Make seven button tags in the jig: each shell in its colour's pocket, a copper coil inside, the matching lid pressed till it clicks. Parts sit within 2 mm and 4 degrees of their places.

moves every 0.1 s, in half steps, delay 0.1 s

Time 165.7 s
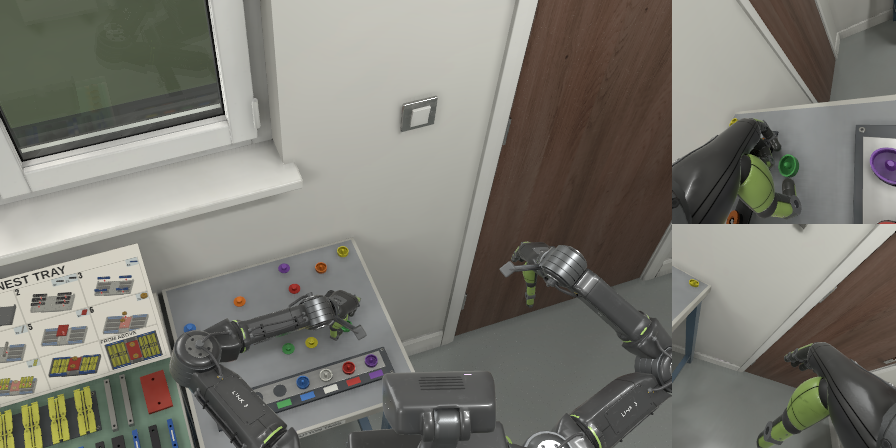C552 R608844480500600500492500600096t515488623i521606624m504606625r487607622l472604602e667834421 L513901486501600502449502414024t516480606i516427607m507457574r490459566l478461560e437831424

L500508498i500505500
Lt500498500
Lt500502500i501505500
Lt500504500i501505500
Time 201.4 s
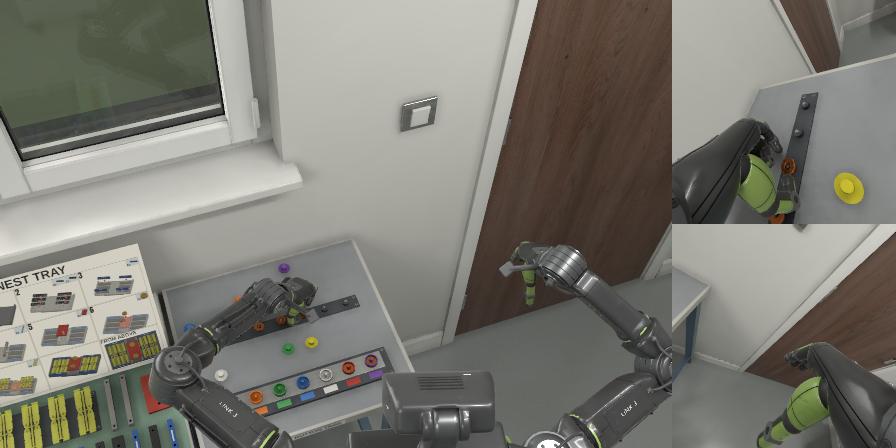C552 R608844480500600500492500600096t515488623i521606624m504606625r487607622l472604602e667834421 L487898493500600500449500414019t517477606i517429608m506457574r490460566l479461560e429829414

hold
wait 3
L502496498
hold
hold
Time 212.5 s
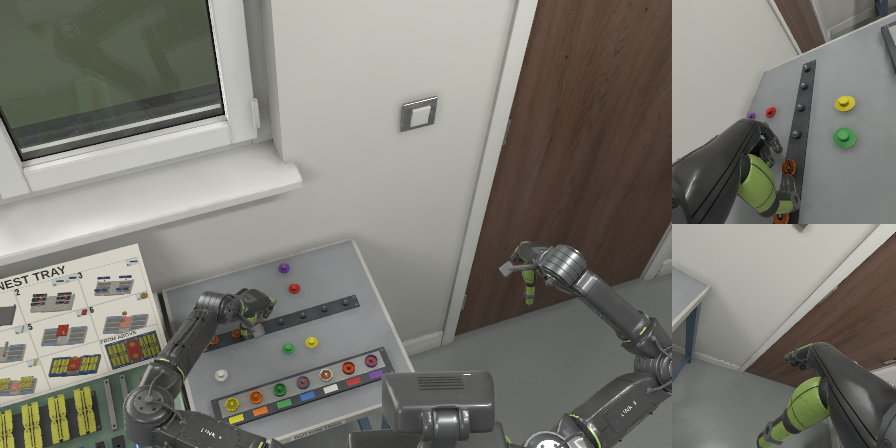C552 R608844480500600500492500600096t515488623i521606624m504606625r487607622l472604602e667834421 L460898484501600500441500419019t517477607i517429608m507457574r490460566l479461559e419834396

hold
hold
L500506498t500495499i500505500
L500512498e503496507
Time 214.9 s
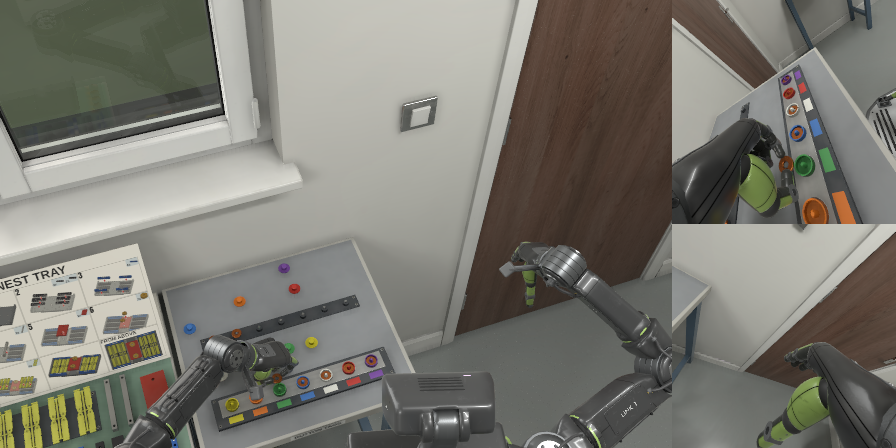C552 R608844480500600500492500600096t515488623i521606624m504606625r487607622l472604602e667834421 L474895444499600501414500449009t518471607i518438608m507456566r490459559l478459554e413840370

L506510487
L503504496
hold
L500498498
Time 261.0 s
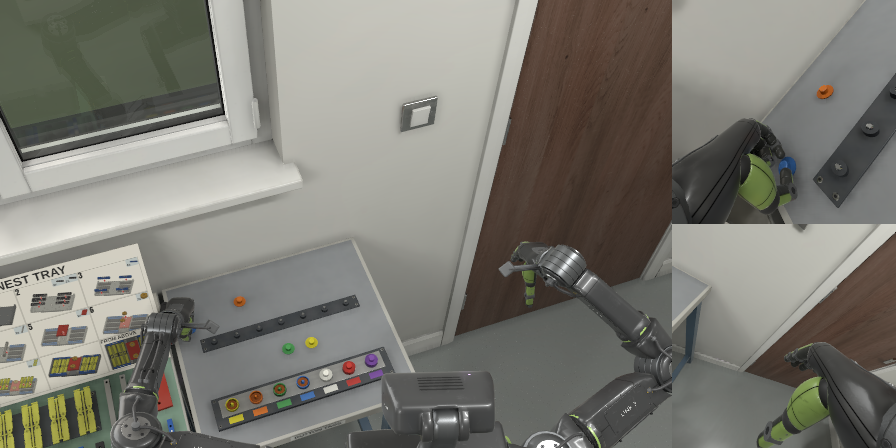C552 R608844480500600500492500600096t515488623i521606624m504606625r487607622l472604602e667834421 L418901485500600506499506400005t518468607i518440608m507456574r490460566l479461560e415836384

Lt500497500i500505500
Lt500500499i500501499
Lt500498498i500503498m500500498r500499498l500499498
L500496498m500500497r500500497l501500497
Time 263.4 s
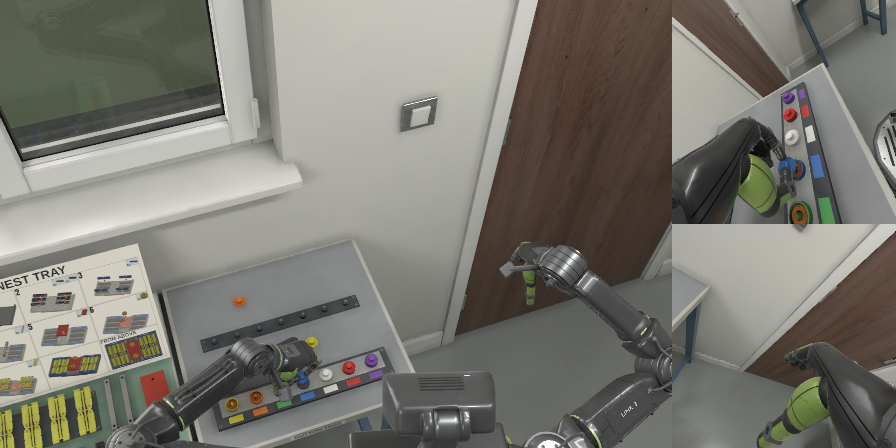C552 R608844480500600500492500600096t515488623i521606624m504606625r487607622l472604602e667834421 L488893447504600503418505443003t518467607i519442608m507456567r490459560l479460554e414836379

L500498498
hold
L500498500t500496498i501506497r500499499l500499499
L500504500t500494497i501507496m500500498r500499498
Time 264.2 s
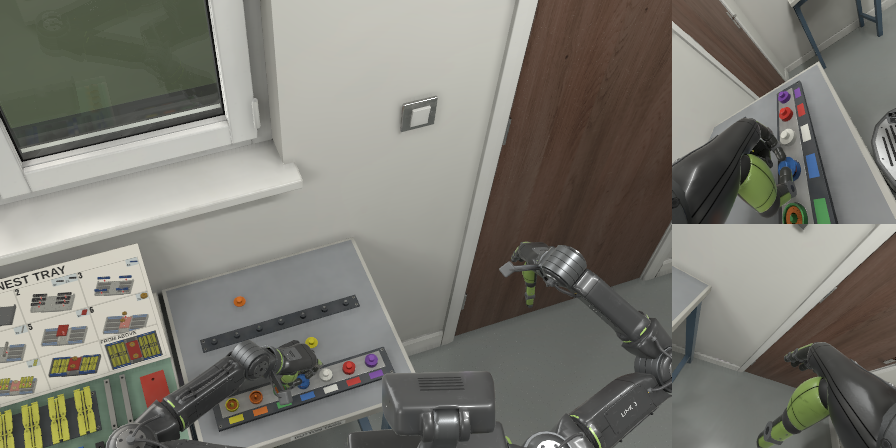C552 R608844480500600500492500600096t515488623i521606624m504606625r487607622l472604602e667834421 L488895447504600503418505444003t518467607i518443608m507456564r490457558l478459552e414837379

L500514500
L500514498
L500516498
L500518498
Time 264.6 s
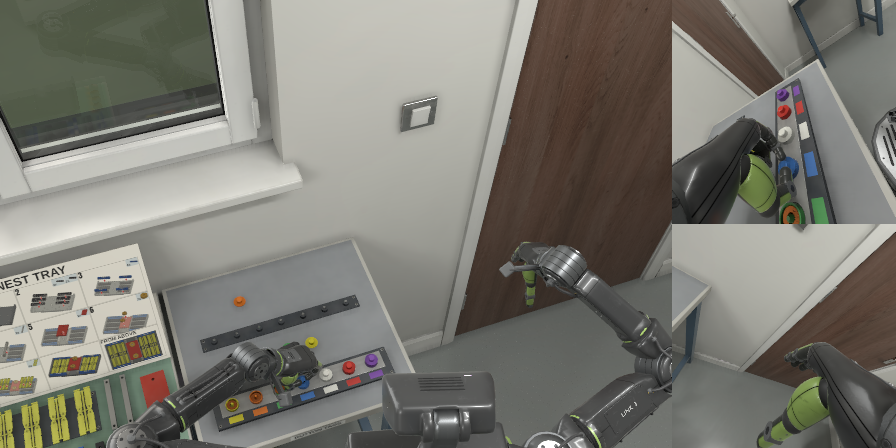C552 R608844480500600500492500600096t515488623i521606624m504606625r487607622l472604602e667834421 L488897447504600504418506444003t517467606i518442608m507455563r490457556l478458551e414837379

L498518498
L498518498
hold
L500510498
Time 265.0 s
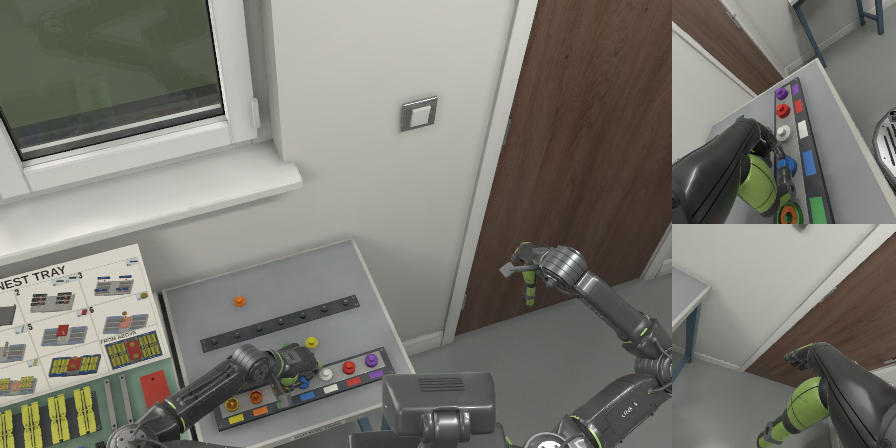C552 R608844480500600500492500600096t515488623i521606624m504606625r487607622l472604602e667834421 L488898447504600504418506444003t517466605i518441608m507455563r490457556l478458551e414837379

L500504498
L500502498
L500500498
hold
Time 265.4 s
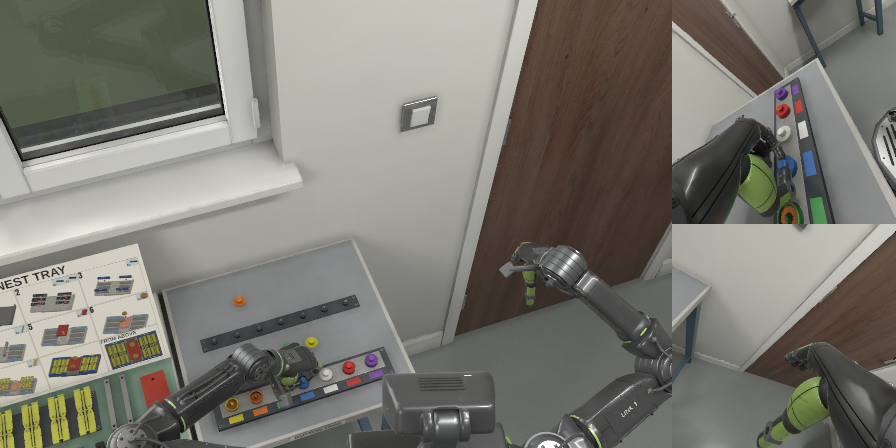C552 R608844480500600500492500600096t515488623i521606624m504606625r487607622l472604602e667834421 L488898447504600503418505444003t517466606i518442608m507455563r490457556l478458551e414837379

hold
L500500498t501496498i501506497
L500498498t500498499i500502499
Lt500501500i500499500
Lt500504501i500497500
Lt500506502i499495500
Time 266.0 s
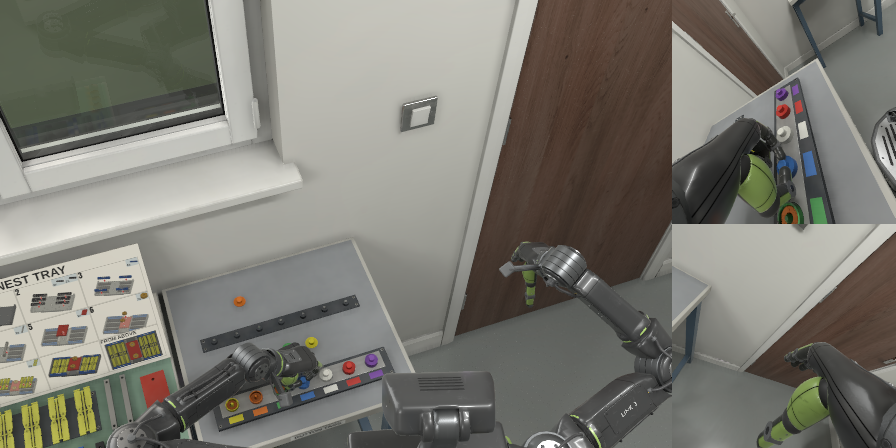C552 R608844480500600500492500600096t515488623i521606624m504606625r487607622l472604602e667834421 L488898447504600503418505444005t517467606i518441608m507455563r490457556l478458551e414837379

L498496500t500508501i499492500m500501505r500500502l501502502
L498486502500498500500t500503500m500502507r501503504l500501503
L497474506500494500500i500497500m500502508r500502506l500501504
L491472527500486500500m499500506r500501503l500501503
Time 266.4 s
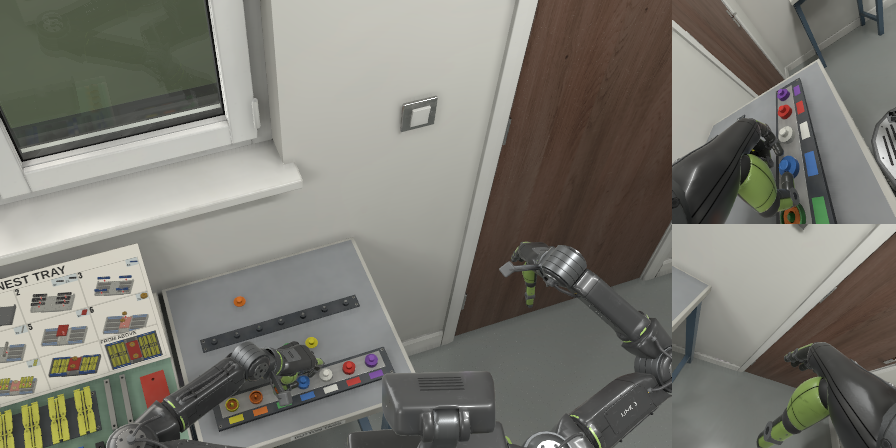C552 R608844480500600500492500600096t515488623i521606624m504606625r487607622l472604602e667834421 L488895447504600503419505442013t517473607i517433608m507457570r490459560l478459554e414837379

L481476551500476500500r500500502l501502504
L473486570500468500500m500499502r500500502e507480532
L470498580500464500500l501501503e509476538
L470514576500464500500m500500501r500500502
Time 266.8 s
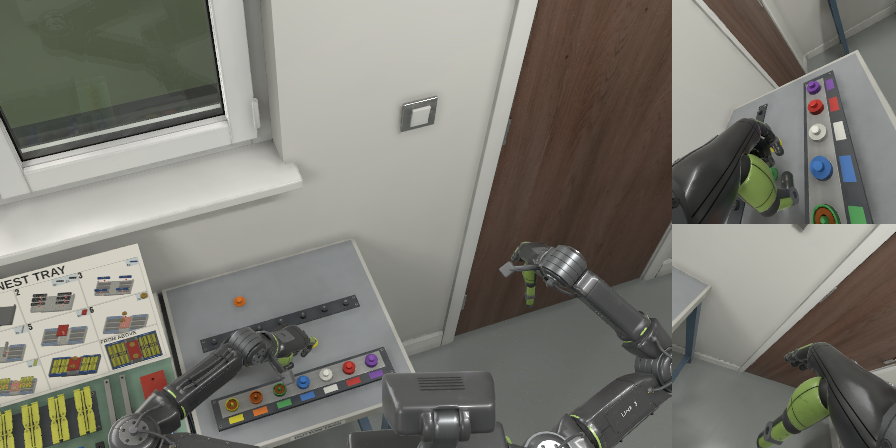C552 R608844480500600500492500600096t515488623i521606624m504606625r487607622l472604602e667834421 L482892461504600503433505425013t517473607i518433608m506456574r490459563l479461558e416833385

L475524563500468500500r500500502
L485528538502476500500r500500502
L493526515502484502500
L498514502
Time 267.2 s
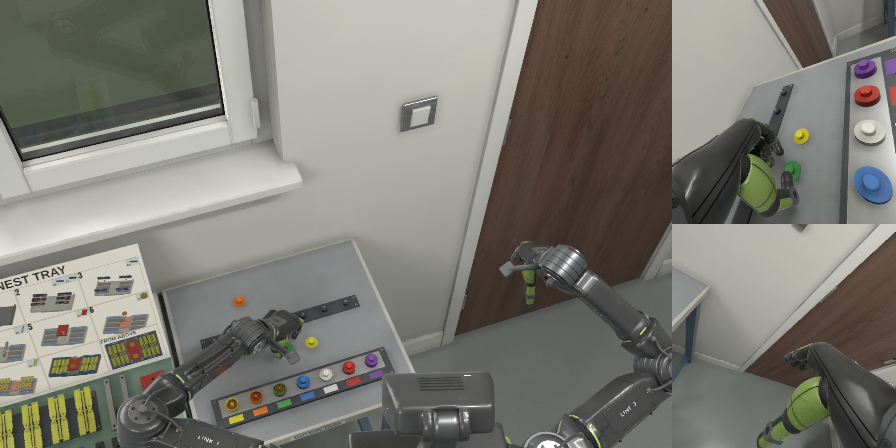C552 R608844480500600500492500600096t515488623i521606624m504606625r487607622l472604602e667834421 L479898471503600504448505415013t517473607i518433608m506457574r490459565l479461559e417832391

L500504498
hold
hold
L500506498t500495500i500506500
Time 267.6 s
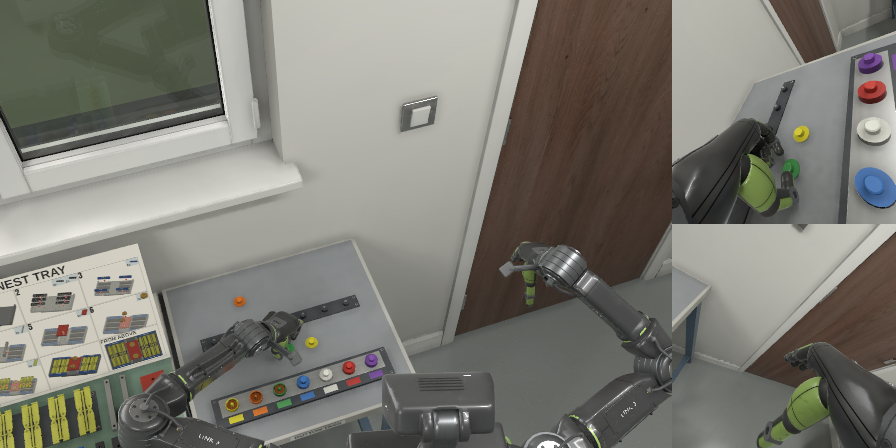C552 R608844480500600500492500600096t515488623i521606624m504606625r487607622l472604602e667834421 L479899471503600504449505414013t517473607i518433608m506457574r490459566l479461559e417833392

L500512498
L500510498
L500504498i501506499
Li501506500
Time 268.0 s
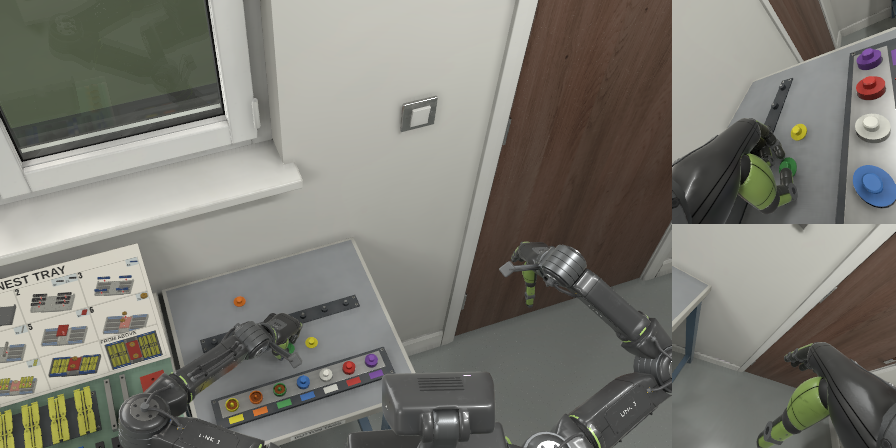C552 R608844480500600500492500600096t515488623i521606624m504606625r487607622l472604602e667834421 L479901471502600504449505414005t517468607i518439608m506457574r490459566l479461559e417833392

Lt500498500
Lt500497500i500505500
Lt500499499i500502499
Lt501498498i501503497m500500497r500500498l500499498
L500498500r500500497
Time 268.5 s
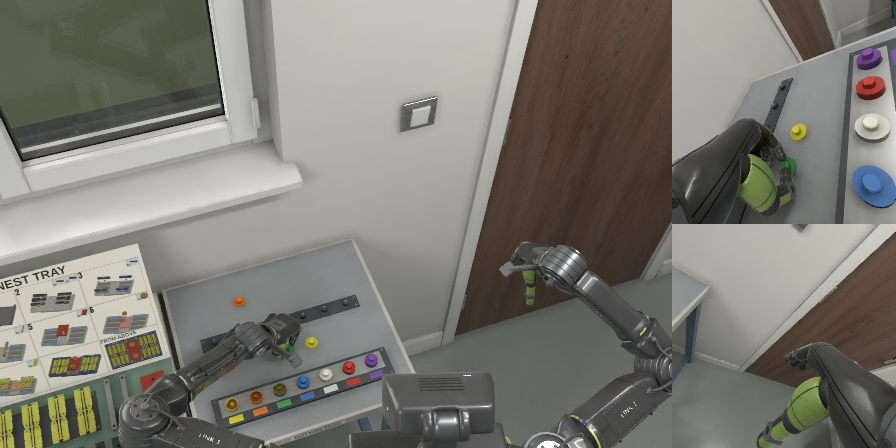C552 R608844480500600500492500600096t515488623i521606624m504606625r487607622l472604602e667834421 L479901471502600504449505414003t517467607i518443609m506457574r490459566l479461559e417833392

L500484500500502500500t501496498i501505498m500500497l501500497
L499468496500506500500t500496498m500500497r500500497l500500498
L498452477500516498500
L496444457500524498500m500500497r500500497l500499498
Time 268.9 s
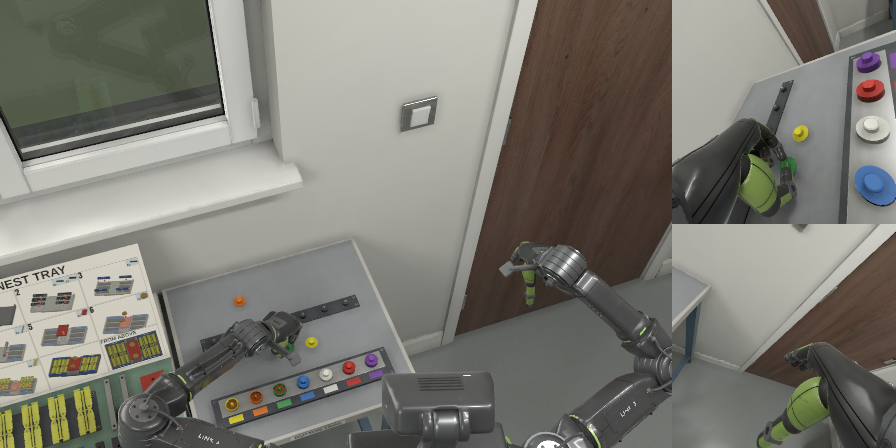C552 R608844480500600500492500600096t515488623i521606624m504606625r487607622l472604602e667834421 L479898471503600504447505415002t518467607i519443609m506456570r490460563l479461556e417833391

L491458427500532500500
L489478405500536500500
L487496400500536500500i501505497m500499498r500499499l500499499
L488508408500532500500
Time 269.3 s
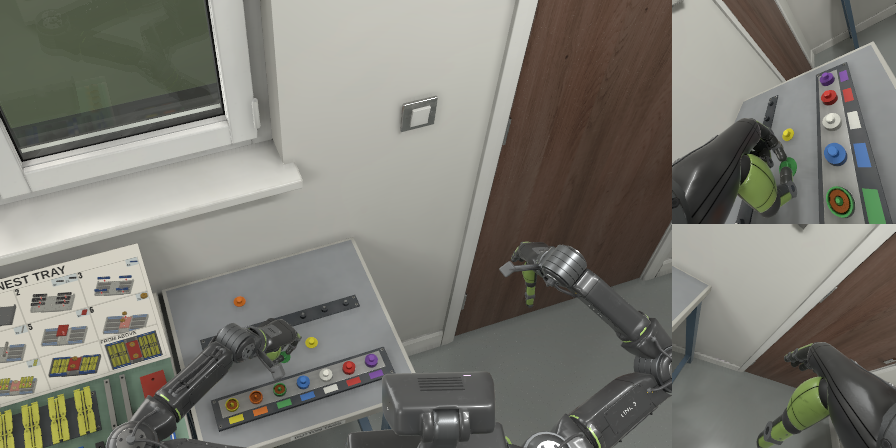C552 R608844480500600500492500600096t515488623i521606624m504606625r487607622l472604602e667834421 L476890454504600504428506431002t518467607i519443609m506456567r490460560l479460554e413839372

L493518438498524500500
L498522467498516500500
L500514488498508500500
L501504496
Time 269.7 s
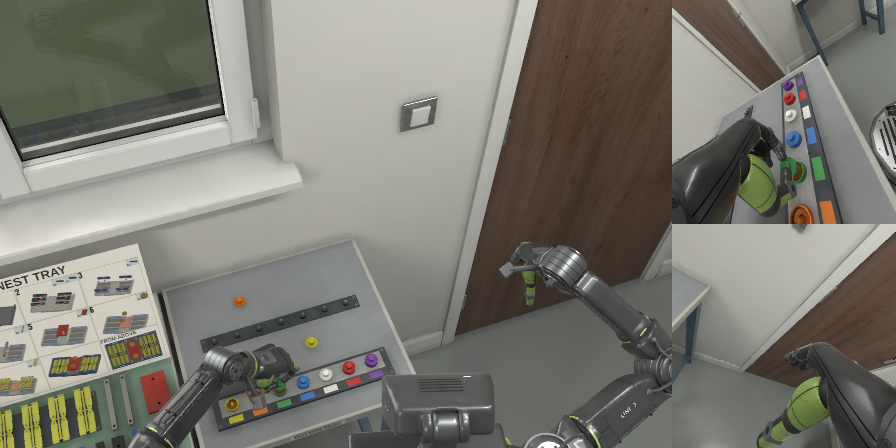C552 R608844480500600500492500600096t515488623i521606624m504606625r487607622l472604602e667834421 L475893443504600504418506443003t518467607i519443609m506455566r490459559l478459554e413843365

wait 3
L500500500
hold
L498500500
hold
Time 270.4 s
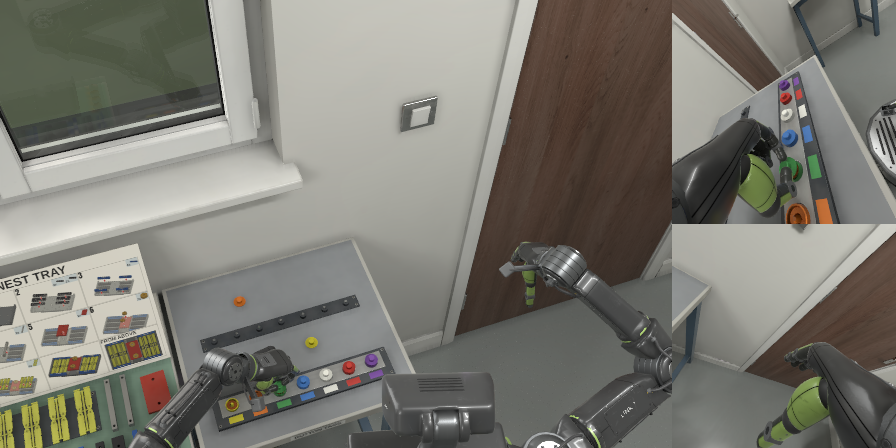C552 R608844480500600500492500600096t515488623i521606624m504606625r487607622l472604602e667834421 L475894442504600503418505444003t518467607i519443609m506455566r490459559l478459554e413843365

L500498500
hold
L502500500t499496498i501506496
L500504500t499494497i501508495m500500499r500499498l500500499
L500508500m500500498l500500498
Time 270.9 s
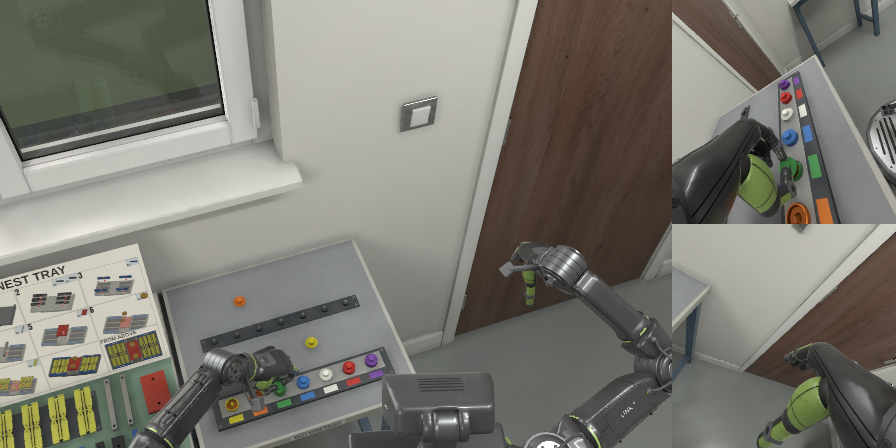C552 R608844480500600500492500600096t515488623i521606624m504606625r487607622l472604602e667834421 L475894442504600503418505444003t518467607i519443609m506455566r490458559l478459553e413843365

L500508500t500493496r500499498l500499498
L502506500m500500498r499499498
L502508500
L500512500
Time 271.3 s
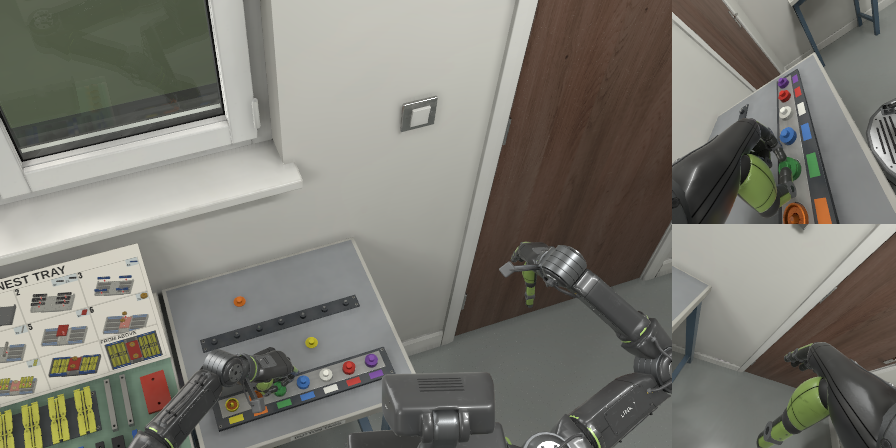C552 R608844480500600500492500600096t515488623i521606624m504606625r487607622l472604602e667834421 L475896443504600503418505444003t517467607i518443609m506455564r490457557l478458551e413843365

L500516498
L500520498
L500522498
L500522498
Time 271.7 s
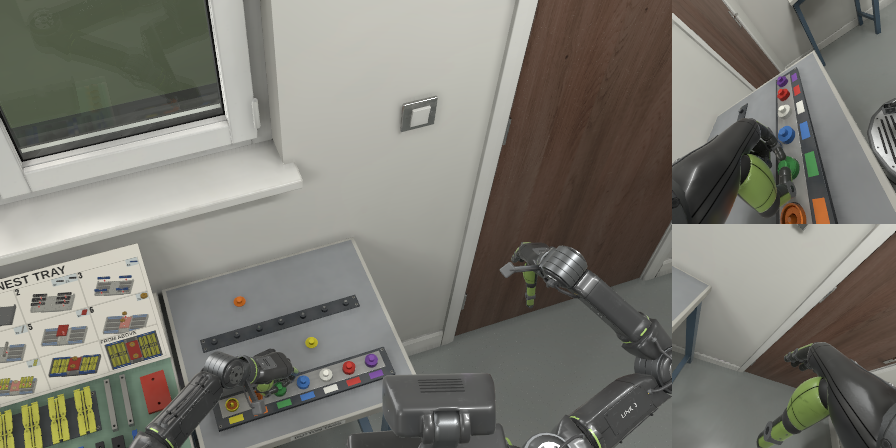C552 R608844480500600500492500600096t515488623i521606624m504606625r487607622l472604602e667834421 L475898443504600504418506444003t517467606i518442608m506455563r489457556l478458551e413843365

hold
hold
L500512500
L500506500
L500504500
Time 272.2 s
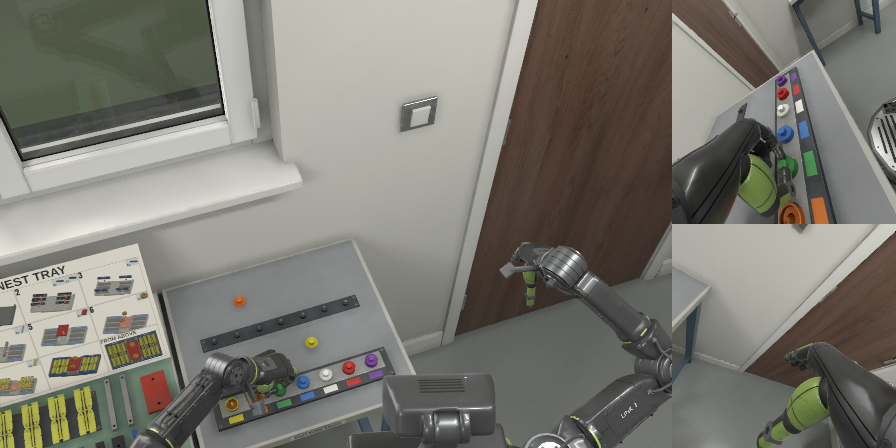C552 R608844480500600500492500600096t515488623i521606624m504606625r487607622l472604602e667834421 L475898443505600504418506444003t517466605i518442608m506455563r489457556l478458551e413843365

L500502498
hold
hold
L500502500t501495498i501507497
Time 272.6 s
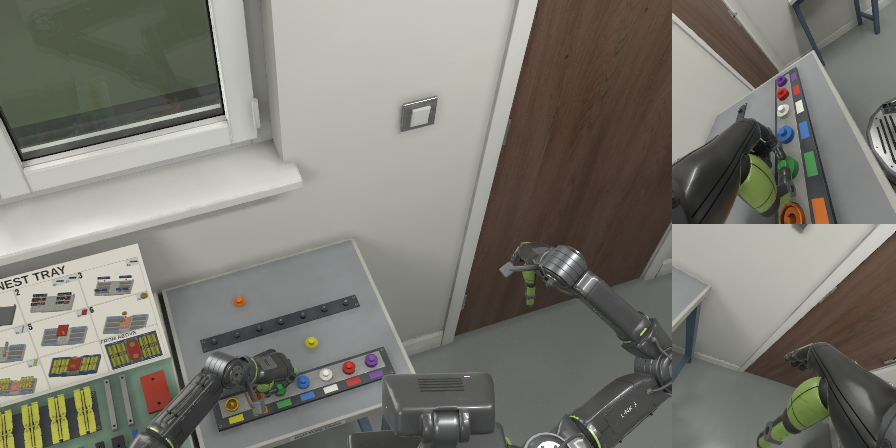C552 R608844480500600500492500600096t515488623i521606624m504606625r487607622l472604602e667834421 L475898443504600503418506444003t517467606i518442608m506455563r489457556l478458551e413843365

L500500500t500498499i500502499
Lt500501500i500499500
Lt500504502i500497500
Lt500506502i500495500
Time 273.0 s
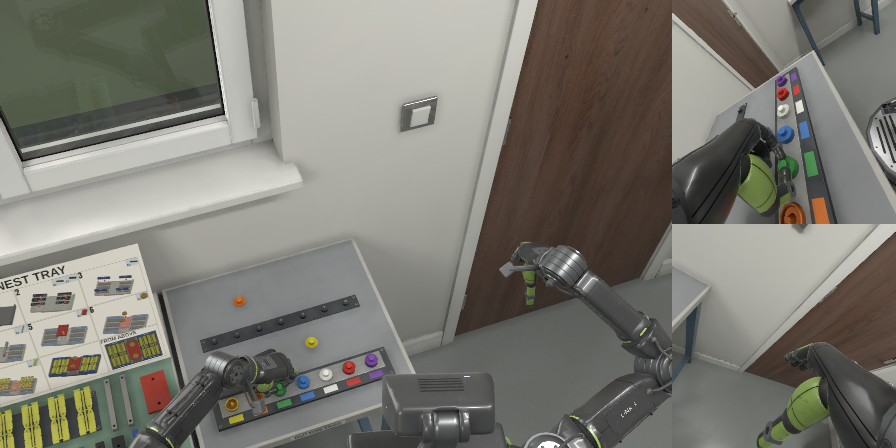C552 R608844480500600500492500600096t515488623i521606624m504606625r487607622l472604602e667834421 L475898443504600503418505444005t517468606i518441608m506455563r489457556l478458551e413843366

L500498500t500509501i499490499m500501505r500502503l501502503
L500484500t500505499i499493499m500500506r501503504l500501503
L497472506500498500500t500502499i499497500m500500506r500502507l500501504
L486468532500492500500t500498499m500500506l500501502
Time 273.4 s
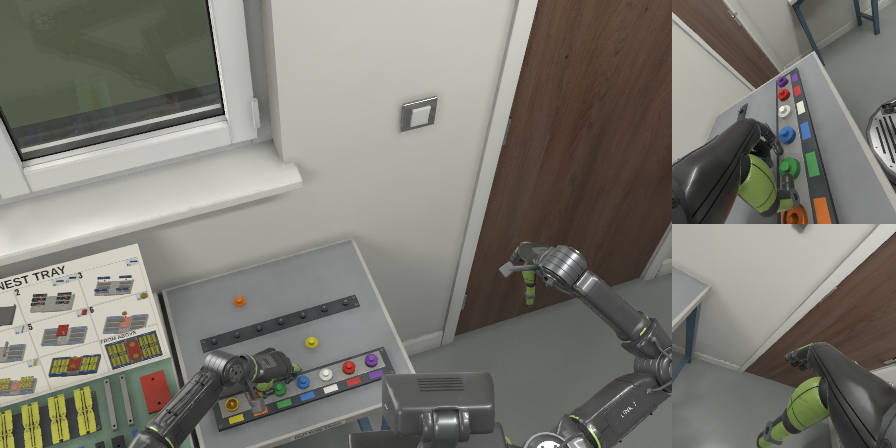C552 R608844480500600500492500600096t515488623i521606624m504606625r487607622l472604602e667834421 L475895443505600503418505443016t517475607i517433608m506456569r490460561l478459554e413842366

L473470560500486500500i500501500m500501505r500500504l500500502
L463480583500484500500l500500502e505470554
L457490596500482500500m500500502r500500502l501500502e507464564
L456496600500482500500r500500502
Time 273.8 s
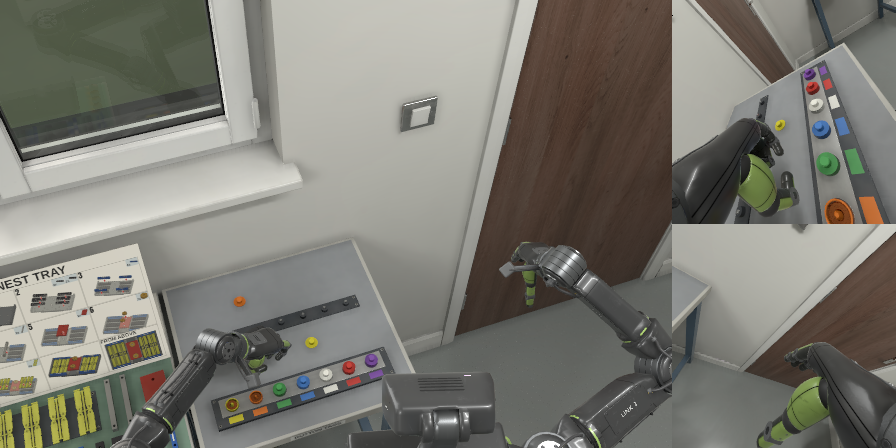C552 R608843480500600500492500600096t515488623i521606624m504606625r487607622l472604602e667834421 L468891457504600503424505435013t517473606i517433608m506457573r490460564l478460557e413839373

L456498600500482500500l501500501
L456498598502480502500l500500501
L456498600502480502500
L456502598502480500500l500501501e526488574
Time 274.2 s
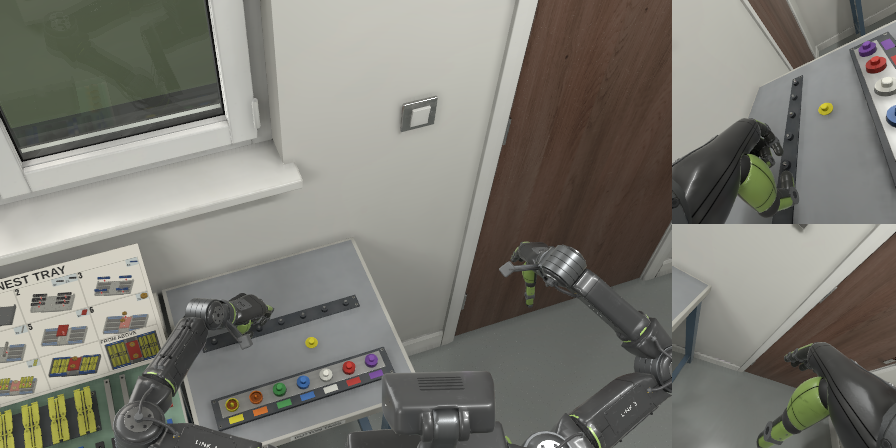C552 R608844480500600500492500600096t515488623i521606624m504606625r487607622l472604602e667834421 L458891479504600503434505425013t517473606i517433608m506457574r490460566l478460558e416833388

L456504598502482500500e530490570
L458516590502482502500e532500569
L464530575502484502500e531514564
L477534547502488500500
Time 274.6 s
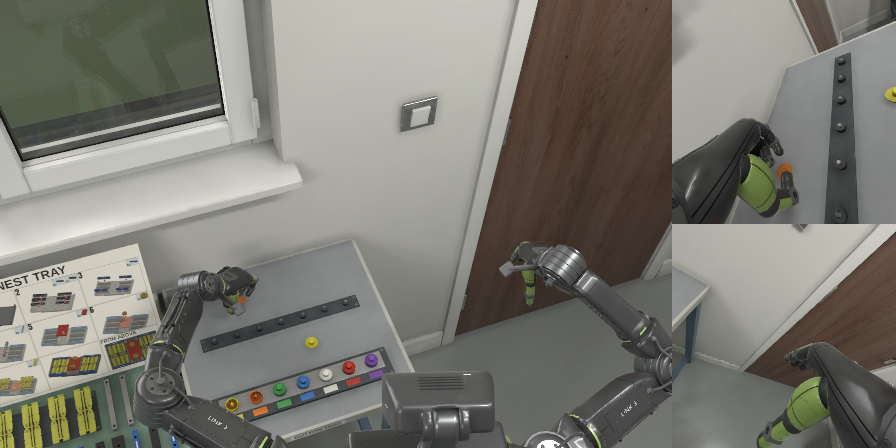C552 R608844480500600500492500600096t515488623i521606624m504606625r487607622l472604602e667834421 L449893500503600504444505417013t517473606i517433608m506457574r490460566l478461559e423831404

L491532519502492500500
L497516504
hold
L500498498
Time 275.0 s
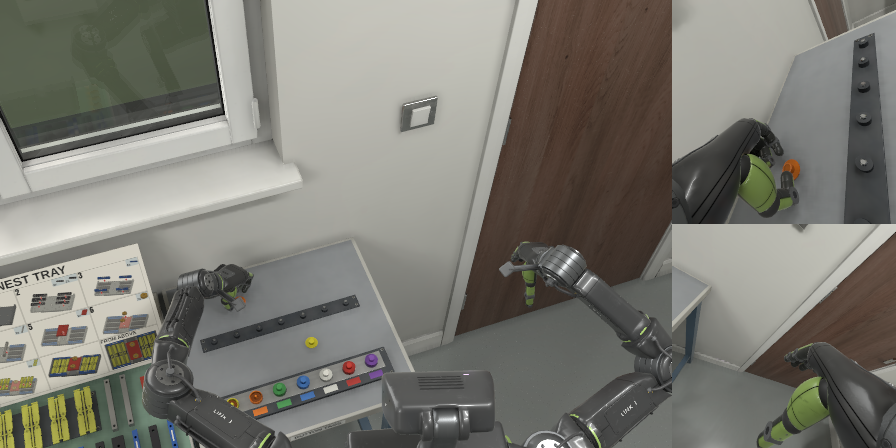C552 R608844480500600500492500600096t515488623i521606624m504606625r487607622l472604602e667834421 L447899505503600504449505414013t517473606i517433608m506457574r490460566l478461559e426835410

hold
L500500498t500495500i500505500
L500506498500498500500
L500512498i501505500
L501510496i501505500
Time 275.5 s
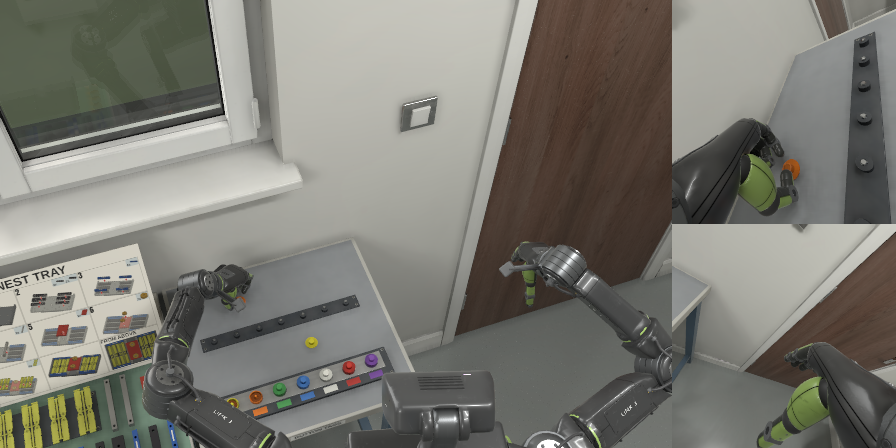C552 R608844480500600500492500600096t515488623i521606624m504606625r487607622l472604602e667834421 L447900505503600505449506414008t517469606i518437608m506457574r490460566l478461559e426835410

L500504498t500499500i501505500
Lt500498500i500505500
Lt500497500i500505500
L500498498t500501500i500501500
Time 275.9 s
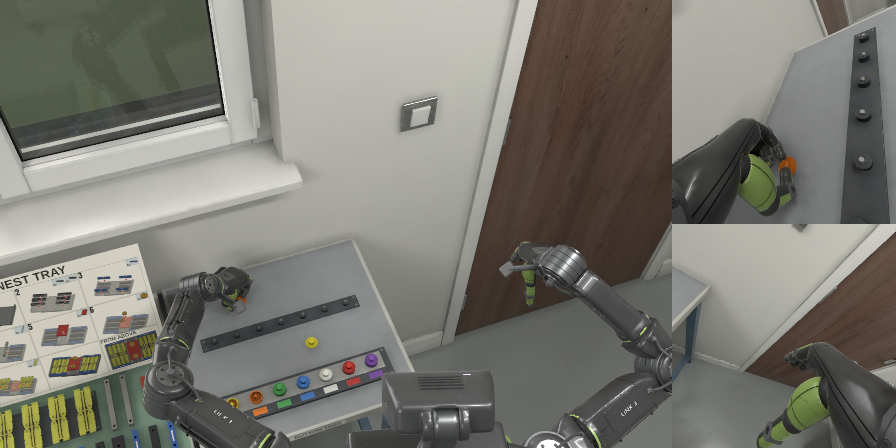C552 R608844480500600500492500600096t515488623i521606624m504606625r487607622l472604602e667834421 L447901505503600504449505414003t517467606i519442608m506457574r490460566l478461559e426836410

Lt501498499i501503498m500500498r500500498l501500499
Lt501498498m500500497r500500497l501500497
L500496498t500496498i500504498m500500497
L500482498500502500500i500504498m500500497r500500497
L501466494500504500500t500498499m500500497r500500497l500499498
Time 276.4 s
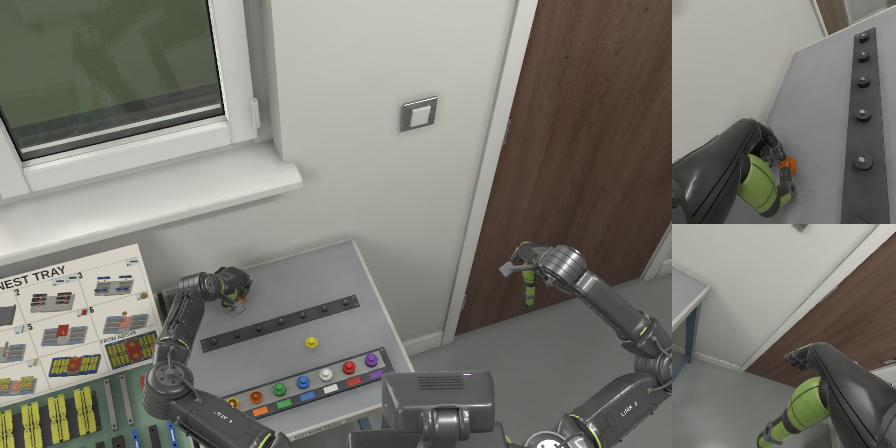C552 R608844480500600500492500600096t515488623i521606624m504606625r487607622l472604602e667834421 L447901505503600504449505414002t518467606i519442608m506456571r490460564l479461557e426836410

L507448475500508500500i501504498m500500497r500499498
L511440449500512500500r500499498e479474460
L518452422500516500500e470480438
L522474400500518500500e465496421
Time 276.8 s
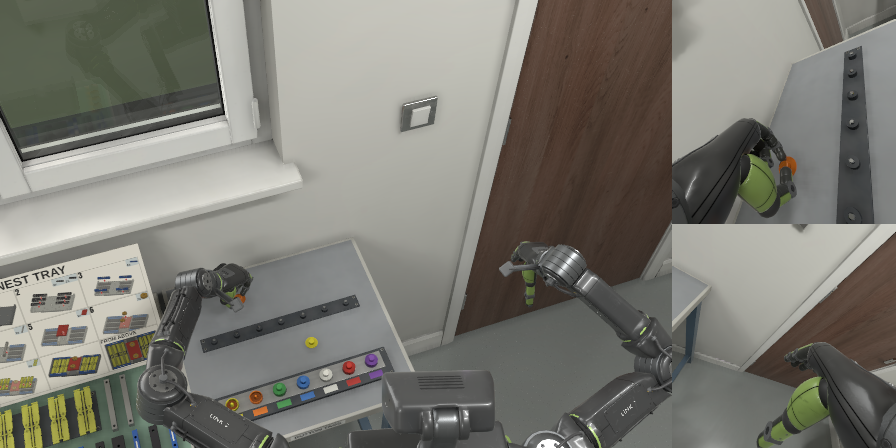C552 R608844480500600500492500600096t515488623i521606624m504606625r487607622l472604602e667834421 L448890497503600504443505418002t518467607i519443608m506456568r490459561l479460555e421831401

L524490388500520500500e465512411
L526496387498520500500e471520412
L526498389498518500500e477526411
L526498389498518498500
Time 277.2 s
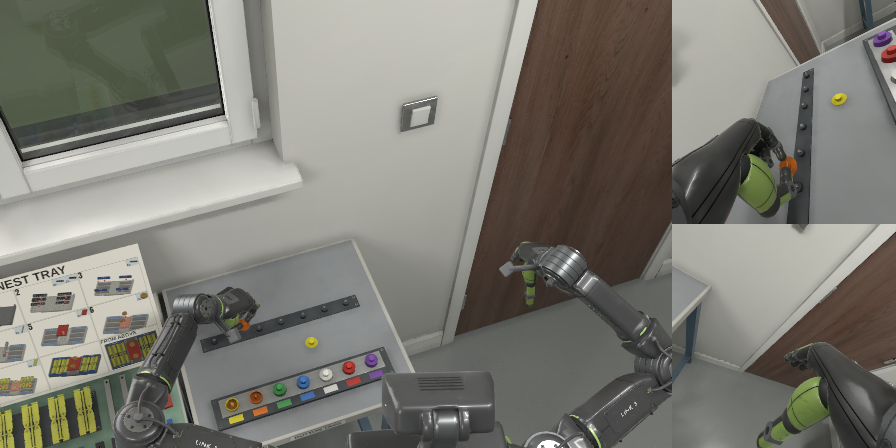C552 R608844480500600500492500600096t515488623i521606624m504606625r487607622l472604602e667834421 L453888477503600504433505426002t518467607i519443608m506456568r490459560l479460555e416833386

L526500387498520498500t500497498r500499499
L526500387498520500500m500499499l500500499
L525506393498518500500
L521516404498516500500
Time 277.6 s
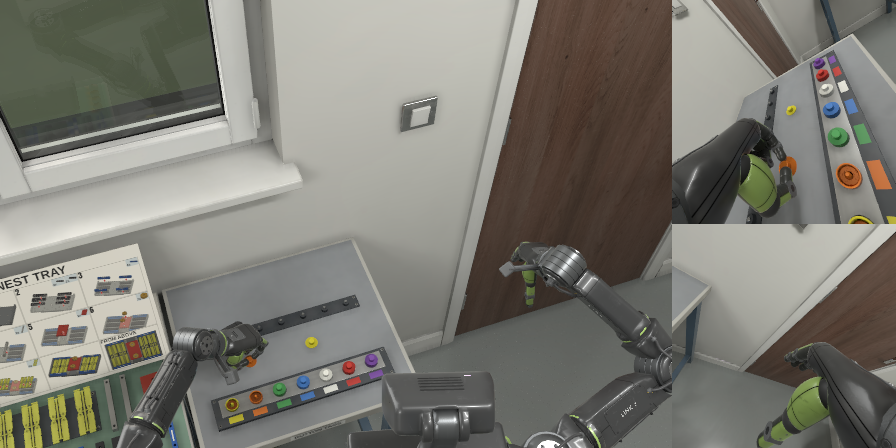C552 R608844480500600500492500600096t515488623i521606624m504606625r487607622l472604602e667834421 L459889450504600504423505437003t518467607i519443608m506456567r490458560l479460554e414844361

L514524435498514500500
L508526467498510500500
L504516489e503510496
Lt499498499
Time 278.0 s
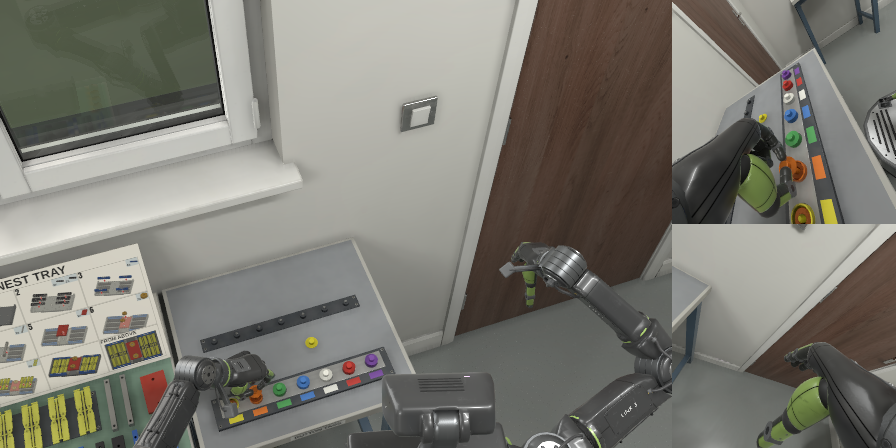C552 R608844480500600500492500600096t515488623i521606624m504606625r487607622l472604602e667834421 L461893438504600504418505443003t518467607i519443608m506455567r490458560l478460554e415847354

Ll500500501
Lm500501501r500500501
L500500500
L500504500t500498498
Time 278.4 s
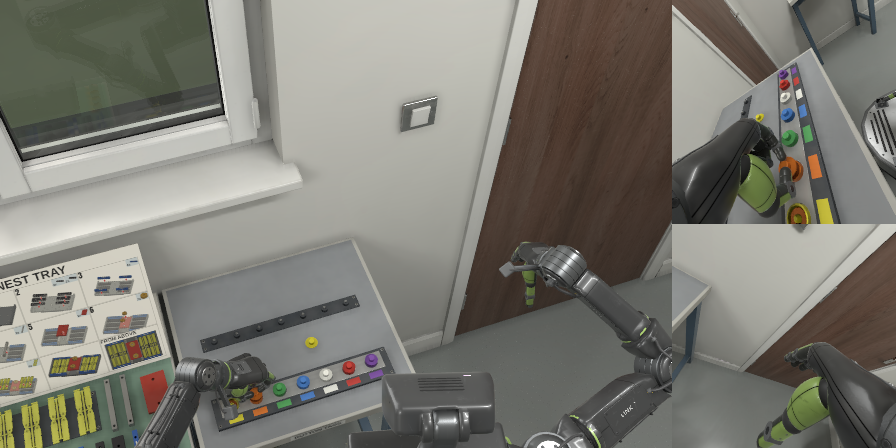C552 R608844480500600500492500600096t515488623i521606624m504606625r487607622l472604602e667834421 L462894438504600503418505444003t517467607i519443608m506456567r490458560l478460555e415848354

L500510498
L500510498m500500499r500500499
L500506498l501500499
L500508500
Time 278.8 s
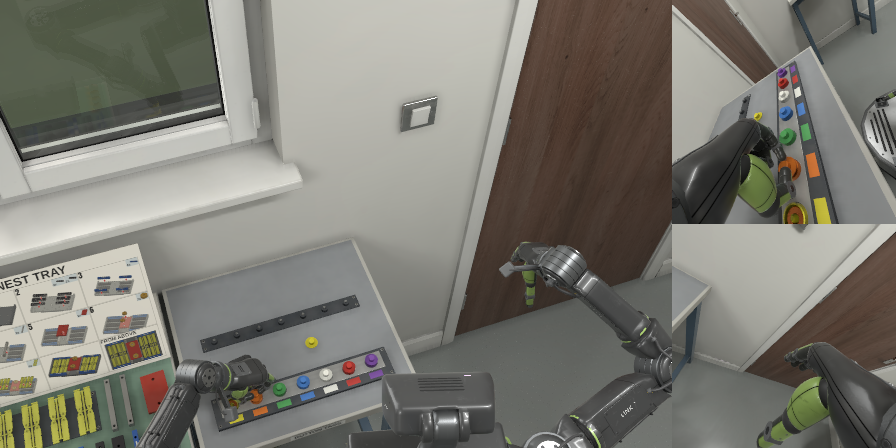C552 R608844480500600500492500600096t515488623i521606624m504606625r487607622l472604602e667834421 L461896438504600503418505444002t517467607i519443608m506456567r490458560l478460555e415848354

L500512500
L500514500
L500518498t500497499
L500520498i501506498m500499499r500500499l500499499
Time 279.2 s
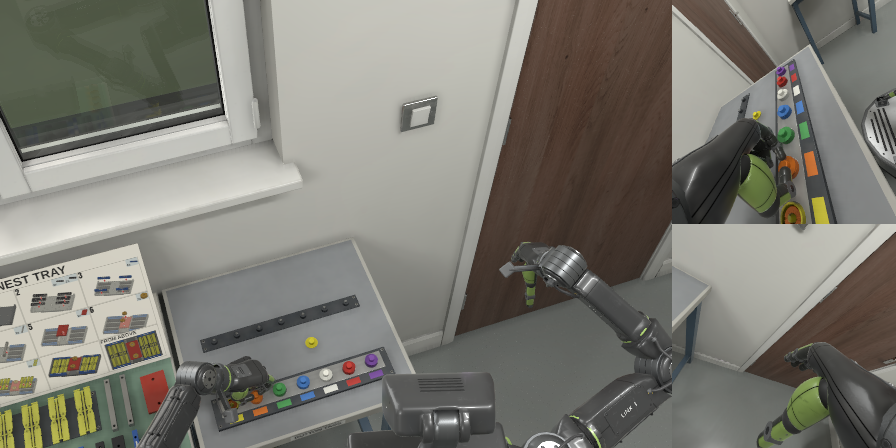C552 R608844480500600500492500600096t515488623i521606624m504606625r487607622l472604602e667834421 L461897438504600503418505444002t517466606i519442608m506456567r490458560l479460554e415848354

L500518498t501496499m500499498r499499498
L500518500i501507498m500500497l500499498
Lt501495498i501508497m500500497r500499498
L500512498m500499498r500499498
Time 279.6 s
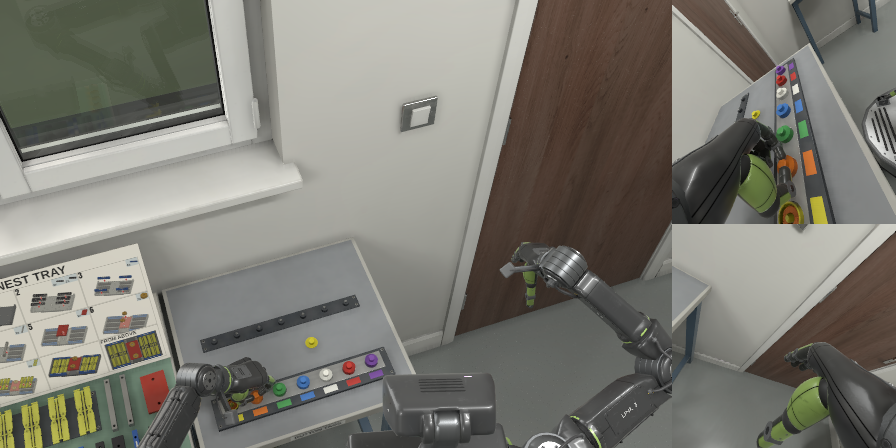C552 R608844480500600500492500600096t515488623i521606624m504606625r487607622l472604602e667834421 L461898438504600504418506444003t517466605i519442608m506456565r490458558l478459552e415847354

L500506498
L500504498l500499499
L500502500
hold
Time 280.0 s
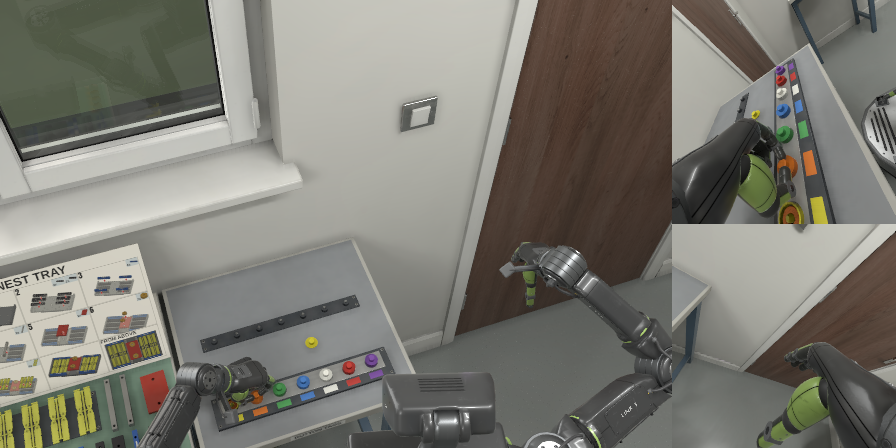C552 R608844480500600500492500600096t515488623i521606624m504606625r487607622l472604602e667834421 L461898438504600503418505444003t517466605i519442608m506455563r490457556l478458551e415847354

hold
L500500498t501496498i501506497
Lt500499499i500502499
Lt500501500i500499500
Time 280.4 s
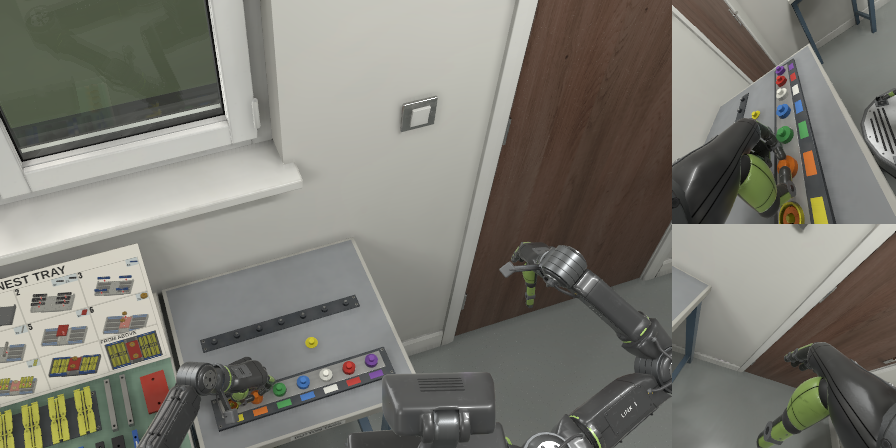C552 R608844480500600500492500600096t515488623i521606624m504606625r487607622l472604602e667834421 L461898438504600503418505444003t517466606i518442608m506455563r490457556l478458551e415847354

Lt500504500i500497500
L500500500t500506500i500495500
L500498500t500508502i499491500m500501505r500502503l501502503
L502486500t500503501i499494500m500500506r500501503l501503504
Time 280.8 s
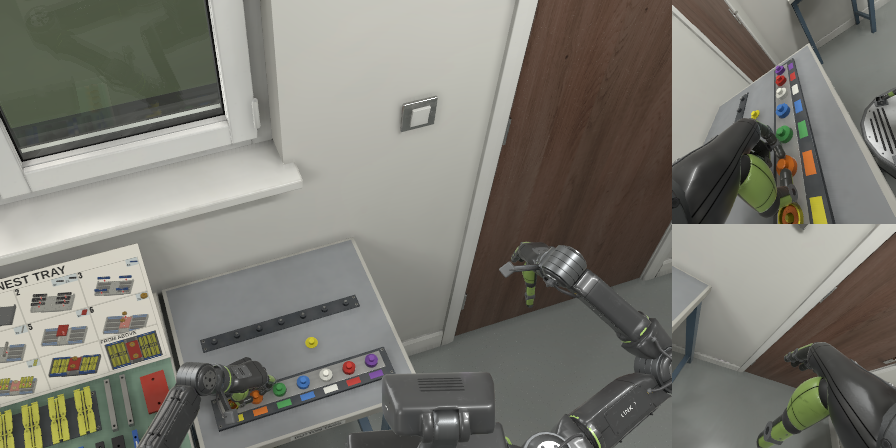C552 R608844480500600500492500600096t515488623i521606624m504606625r487607622l472604602e667834421 L461898438504600503418505444010t517471606i518438608m506455563r490457556l478458551e415847354

L505474505500498500500m500500506r500502507l500501504
L519472522500492500500m500500506r500500504l500501502
L533474540500486500500m500501505r500500504l500500502
L550480560500480500500r500500502
